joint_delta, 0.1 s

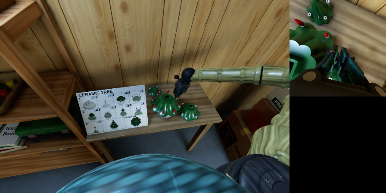R joints 93 73 61 110 73 54 -132, 669 -467 115, 24 2 -97, -8 -100 -4, 11. Torso joints 742. Base. Head -19 49. Camera 123 -26 847, 62 -21 -76, -32 -95 0

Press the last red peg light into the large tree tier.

R503495497508474515521510 B500500500 E501500
